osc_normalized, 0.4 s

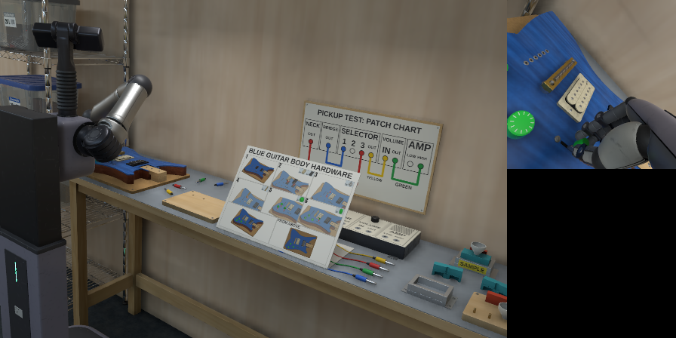R 360 147 85, 0 0 -100, 98 -17 0, 3, tips 13 30 104, 20 45 106, 5 46 105, -8 36 47. Base. Camera -936 -1417 655, 80 52 -28, 56 -82 8

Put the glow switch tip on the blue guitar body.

[-0.022, -0.002, -0.003, -0.001, 0.002, 0.431, 1.00, 0.000, 0.000, 0.000, 0.000, 0.000, 0.000, 0.000, 0.000, 0.000, 0.000, 0.000, 0.000, 0.000, 0.000, 0.000]
